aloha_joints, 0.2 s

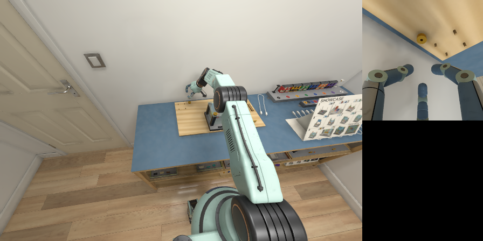R joints 5 70 41 32 49 -126, 786 36 116, 37 37 -85, -29 92 27, 37, tips 0 -27 147, 23 13 147, -22 13 147. Torso joints 321. Base. Head -7 53. Camera 42 200 764, 60 -8 -80, -13 -99 0
[0.080, 1.217, 0.707, 0.562, 0.849, -2.196, 0.26, 0.000, -0.027, 0.147, 0.023, 0.013, 0.147, -0.022, 0.013, 0.147, 0.321, 0.000, 0.000, 0.000, -0.130, 0.925]

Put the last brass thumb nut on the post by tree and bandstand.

[0.080, 1.294, 0.671, 0.584, 0.811, -2.231, 0.26, 0.000, -0.027, 0.147, 0.023, 0.013, 0.147, -0.023, 0.013, 0.147, 0.321, 0.000, 0.000, 0.000, -0.130, 0.925]
